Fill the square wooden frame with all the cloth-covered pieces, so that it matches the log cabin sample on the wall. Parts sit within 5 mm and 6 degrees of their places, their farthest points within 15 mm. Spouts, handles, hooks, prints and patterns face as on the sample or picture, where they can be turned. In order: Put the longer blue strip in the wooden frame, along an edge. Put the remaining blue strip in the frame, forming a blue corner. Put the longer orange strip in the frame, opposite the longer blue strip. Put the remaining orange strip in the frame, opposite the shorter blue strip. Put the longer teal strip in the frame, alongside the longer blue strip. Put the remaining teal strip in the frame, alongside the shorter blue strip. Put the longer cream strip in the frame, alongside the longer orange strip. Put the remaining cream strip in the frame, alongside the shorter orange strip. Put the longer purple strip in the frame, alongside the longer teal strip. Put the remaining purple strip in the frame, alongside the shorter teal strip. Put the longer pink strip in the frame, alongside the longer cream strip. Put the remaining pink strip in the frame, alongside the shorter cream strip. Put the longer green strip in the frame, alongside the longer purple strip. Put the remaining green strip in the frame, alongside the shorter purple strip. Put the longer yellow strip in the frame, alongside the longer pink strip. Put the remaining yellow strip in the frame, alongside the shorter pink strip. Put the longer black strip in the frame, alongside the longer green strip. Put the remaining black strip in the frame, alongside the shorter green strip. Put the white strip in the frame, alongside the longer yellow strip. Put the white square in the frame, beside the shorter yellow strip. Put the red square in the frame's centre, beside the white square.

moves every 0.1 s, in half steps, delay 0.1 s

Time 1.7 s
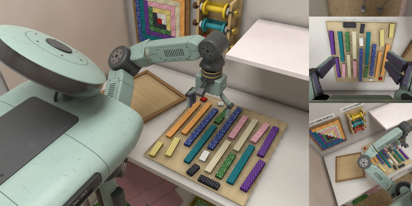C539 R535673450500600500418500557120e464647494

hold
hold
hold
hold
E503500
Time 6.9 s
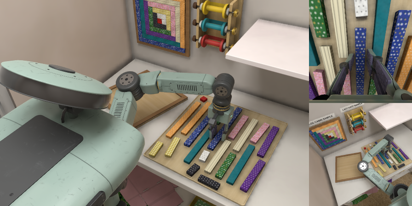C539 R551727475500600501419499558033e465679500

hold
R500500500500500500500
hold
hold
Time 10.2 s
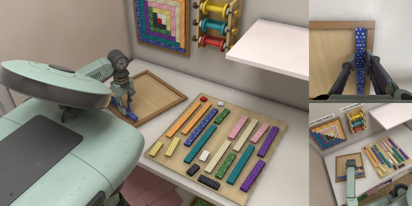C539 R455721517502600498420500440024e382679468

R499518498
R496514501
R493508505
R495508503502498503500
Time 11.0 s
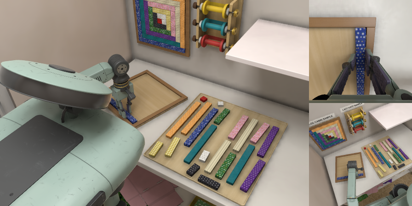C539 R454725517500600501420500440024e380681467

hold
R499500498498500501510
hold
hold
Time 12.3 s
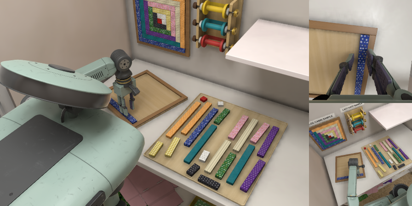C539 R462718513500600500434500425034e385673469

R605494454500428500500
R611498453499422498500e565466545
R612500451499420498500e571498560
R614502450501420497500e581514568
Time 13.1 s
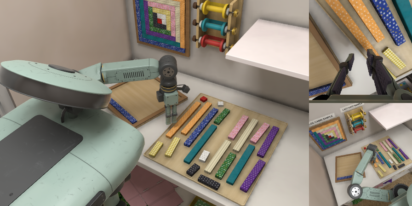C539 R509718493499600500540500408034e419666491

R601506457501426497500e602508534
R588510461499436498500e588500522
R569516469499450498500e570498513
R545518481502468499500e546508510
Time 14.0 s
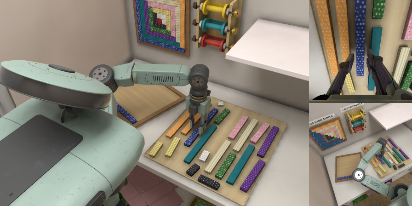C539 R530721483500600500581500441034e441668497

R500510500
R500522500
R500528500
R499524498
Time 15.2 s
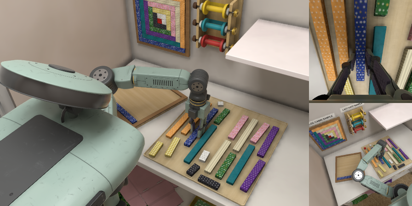C539 R530727483500600500581500441025e441670498

hold
hold
hold
hold
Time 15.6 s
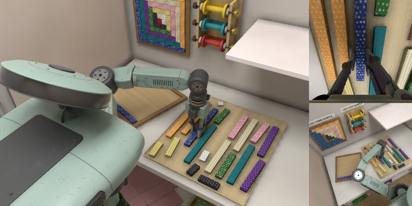C539 R530727483500600500581500441024e441670498

hold
R500476500
R498452504
R486454515
R470474530500502500500
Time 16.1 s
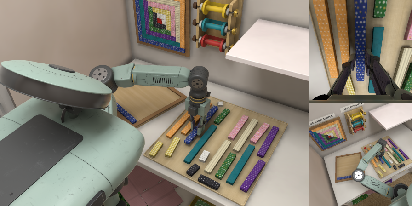C539 R530720484500600500581500441024e440667497

R447486554500506500500
R430492571500508500500
R419496583500508500500
R417498587500508500500
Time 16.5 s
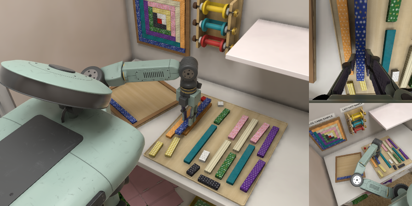C539 R517718496501600500578500438024e426671495

R413500589501508502500
R412500588501508502500
R414500586501508502500
R415500588501508502500
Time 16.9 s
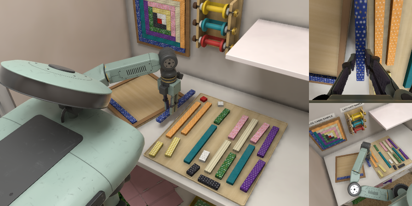C539 R499717515500600500575500433024e412675491

R415500588501508502500e460494477
R412500590500510500500e464490476
R412498590502510499500
R413500589503508501500
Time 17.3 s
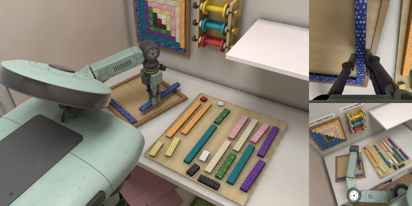C539 R481717533501600499570499429024e405675487

R413500589501508502500
R415500588501508502500
R417500587501508502500
R417500587503508501500
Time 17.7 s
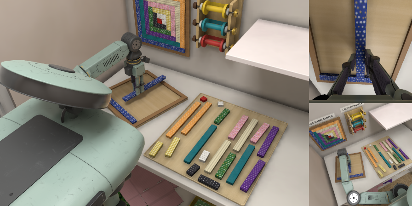C539 R460717554500600499565499424024e404677487

R422506581503508501500
R432512571503508501500
R452516553
R469516536501504502500
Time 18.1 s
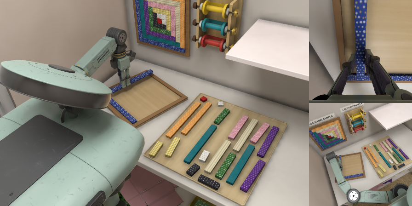C539 R446719568501600499561499421024e407679490

R488510518
hold
hold
R502500499
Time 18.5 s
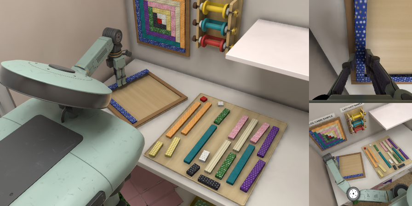C539 R444721571500600500560500420024e408680491

R500502500
R502510499
R502516499
R498514497
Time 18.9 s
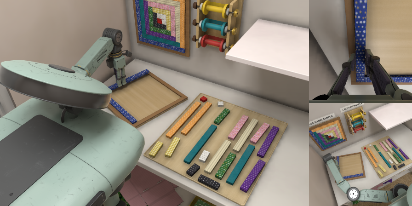C539 R444722571500600500560500420024e408681491

R493508497502500499500
R493510497
R496514501
R496512505
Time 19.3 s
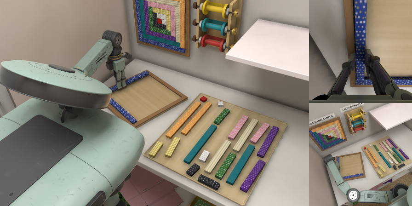C539 R443725571500600500560500420024e406682490

R496506508
hold
R499500503500500500500
hold
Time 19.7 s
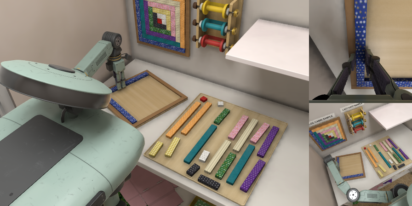C539 R442726572500600500560500420024e407682490

hold
R500500500500500500510
hold
hold
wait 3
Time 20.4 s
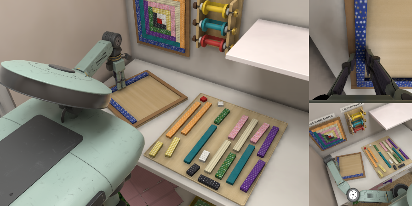C539 R442726572500600500560500420031e407682491

hold
hold
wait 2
R500484500
R502466499
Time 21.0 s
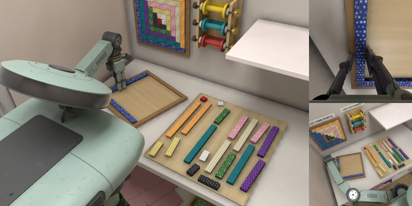C539 R442725572500600500560500420034e407682491

R518462490501498502500
R539472475500496500500
R566482459500494500500
R586488445500492500500
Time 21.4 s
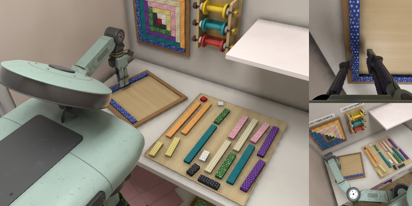C539 R450718567500600500563500422034e408678490

R601494435500490500500
R606498432500488500500
R607500430499490498500
R609500432499490498500
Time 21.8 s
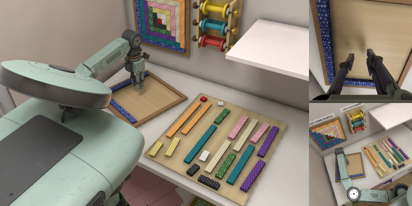C539 R475718551500600501569501428034e409676490

R609500432497490499500
R609500429497488499500e545496520
R609500429499488498500
R606500432499490498500
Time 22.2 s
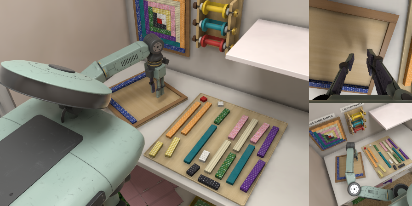C539 R498717536500600500575500434034e418674494

R609500432499490498500
R607502433500490500500
R601506435500490500500
R588510444499492498500
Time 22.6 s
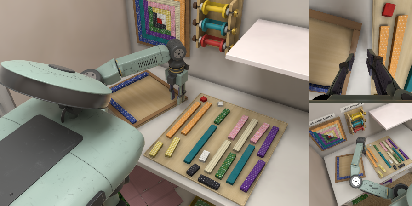C539 R517718524499600500579501439034e433671497

R565516460499494498500
R542518473499496498500
R518512487
R505504497
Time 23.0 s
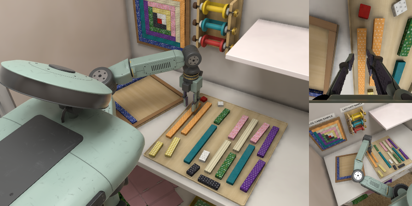C539 R527721517500600500581500441034e440672498

hold
hold
R500512500
R502526499
R502530499
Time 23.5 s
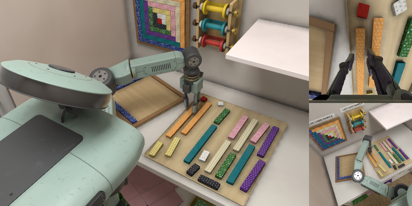C539 R528724517500600500581500441034e439673499

R500522500
R500512500
R500504500
hold
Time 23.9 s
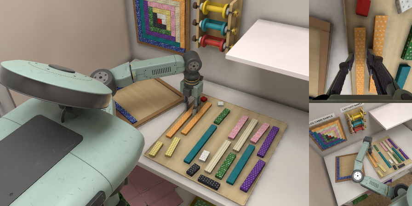C539 R528727517500600500581500441034e439675499

R500500500500500500480
hold
hold
hold
hold
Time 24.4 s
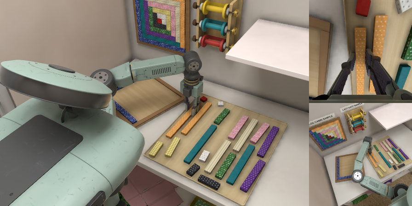C539 R528727517500600500581500441025e439675499

hold
hold
hold
hold
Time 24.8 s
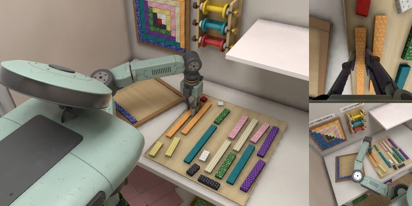C539 R528727517500600500581500441024e439675499

hold
R500474500
R497450502500498500500
R488452518500488500500
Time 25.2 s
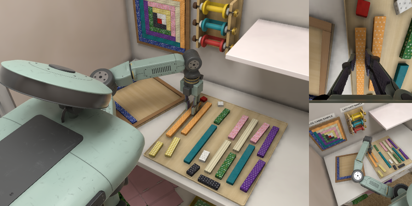C539 R527722517500600500581500442024e440672498

R475472537500478500500
R458486566500462500500
R443492586500448500500
R435496599500440500500
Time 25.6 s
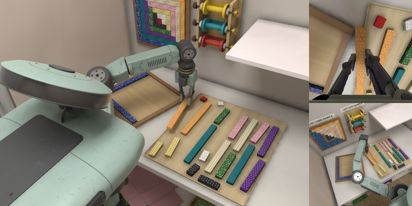C539 R519717530501600499594499465024e436670497

R432500606501438502500
R431500608501436502500
R430500609501436502500
R432500606501436502500
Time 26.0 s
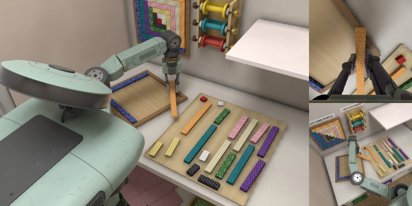C539 R505717552500600499600500510024e435671497

R432502606503436501500
R438506597503442501500
R446512584503450501500
R460516565501462502500
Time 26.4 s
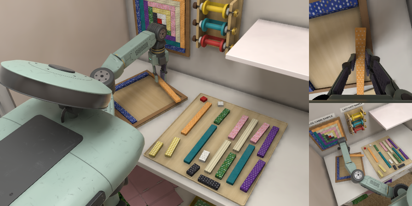C539 R491718573501600499586500551024e442674499

R475520541501476502500
R489514520501488502500
hold
hold
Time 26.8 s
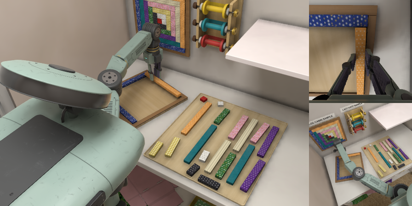C539 R488721578500600500579500561024e446676500

hold
R503508501
R503516501
R499514503
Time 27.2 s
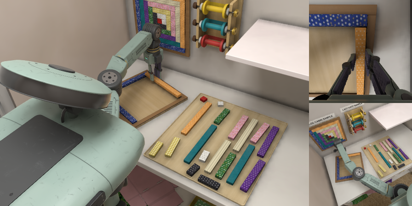C539 R488723578500600500580500560024e445677500

R496508505
R499510506
R502516503
R505512504
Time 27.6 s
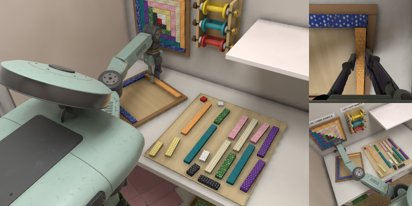C539 R488726579500600499580500560024e446678501

R505504504
R504500502
hold
R501500502501500497500
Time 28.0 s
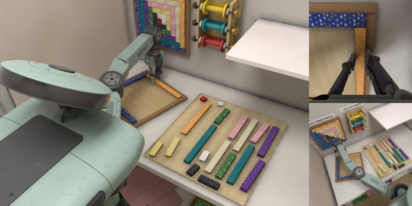C539 R488726580500600500580501561024e447678501

hold
hold
R503500501500500500511
hold
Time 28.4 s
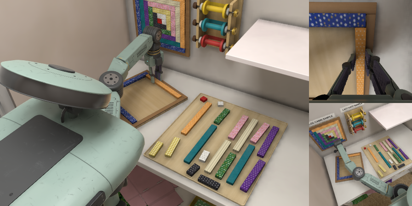C539 R489726580500600500580500561026e447678501

R500500500
hold
hold
R500500500
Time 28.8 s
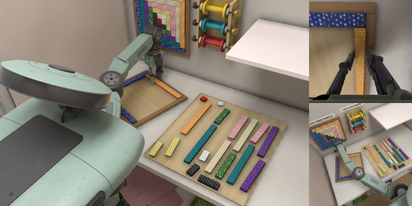C539 R489726580500600500580500561035e447678501

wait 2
R500482500
R502464496500502500500
R513460484500508500500
R528472466500518500500
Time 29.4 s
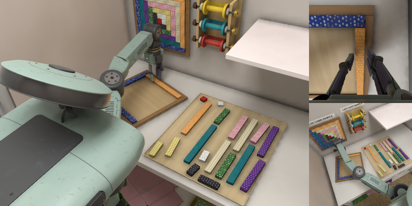C539 R490720577500600500582500557035e447676500

R545482445500532500500
R560486425500544500500
R569494413500550500500
R575498409500552500500
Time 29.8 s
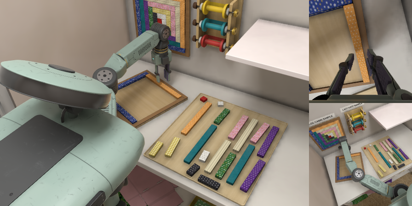C539 R501717564500600501594500533035e441672498

R576500406500554500500
R578500402497556499500e503502501
R574500407497554499500
R575502409497554499500
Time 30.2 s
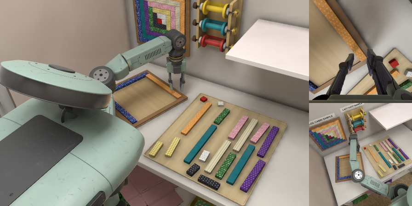C539 R517717544500600501600500494035e440671498

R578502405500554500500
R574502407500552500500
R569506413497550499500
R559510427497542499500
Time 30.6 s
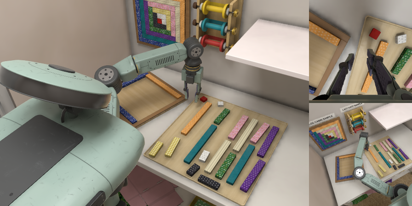C539 R533718524500600501590500456035e447670498

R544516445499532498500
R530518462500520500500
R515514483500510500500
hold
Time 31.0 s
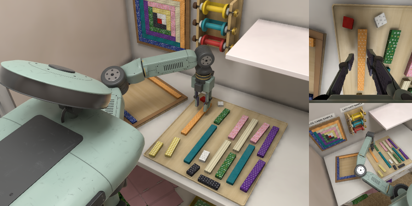C539 R540721516500600501581501442035e452672499

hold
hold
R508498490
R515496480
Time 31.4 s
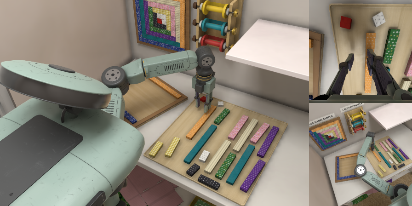C539 R540721515500600500581500442035e452672499

R517498476
R514502481500498500500
hold
R502500496
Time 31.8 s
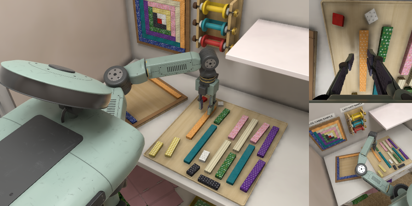C539 R543721511500600501582500442035e454671499

R500500500
hold
R502502499
R503504493
R506510488
R506514491
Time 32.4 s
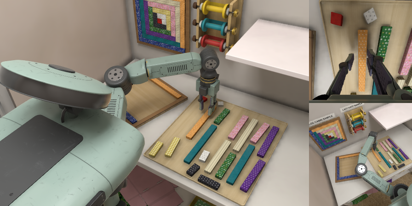C539 R544722510500600500582500442035e455672499

R503518498
R500520500
R500520500
R500514500
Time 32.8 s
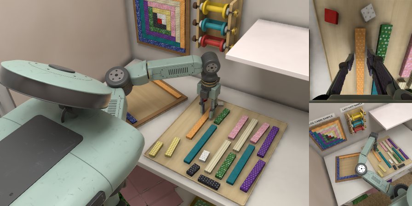C539 R544726509500600501582500442035e455673499

hold
hold
R498498501500500500479
hold
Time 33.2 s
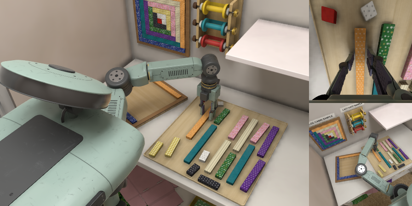C539 R544727509500600500582500442034e455674499

hold
hold
hold
hold
